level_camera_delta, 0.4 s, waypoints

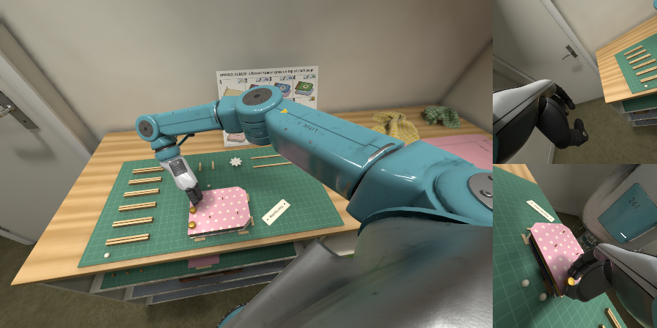R -162 459 298, 0 100 0, 55 0 -83, 21, tips 15 28 125, 24 64 126, 7 65 126. L -504 164 -102, 0 100 0, 60 0 -80, 13, tips 17 -27 107, 17 -67 108, 6 -44 74. Base. Head -37 47. Camera 519, 0 73 68, 100 0 0

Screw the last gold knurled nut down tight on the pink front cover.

R500502500500504500490t500502500i500492500m500494500 L500500500500500500499t500500500i501500500m500500500 B500500500
